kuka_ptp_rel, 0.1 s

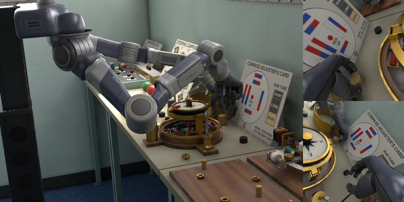R joints 49 59 -55 83 63 -80 -19, 573 -250 150, 0 -1 -100, 81 58 0, 21, tips 15 29 124, 23 65 126, 6 65 125, -10 40 66, -22 39 60. L joints 6 72 -82 40 81 -45 -15, 670 -11 39, -1 0 -100, -72 70 0, 41, tips 15 -18 124, 24 -75 126, 7 -75 125, -10 -40 66, -22 -39 60. Torso joints 614. Base. Camera -53 -1599 588, 25 93 -26, 96 -28 -6

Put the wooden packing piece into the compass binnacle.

R: GRIP(21.2)
L: PTP_REL {A1 -0.02, A2 -0.06, A3 0.02, A4 -0.08, A5 0.01, A6 0.05, A7 -0.09}
L: GRIP(39.8)
L: SET_thumb({thumb_x 0.0, thumb_y -2.5, thumb_z 0.0})
L: SET_index({index_x 0.0, index_y 3.5, index_z 0.0})
L: SET_middle({middle_x 0.0, middle_y 2.6, middle_z 0.0})
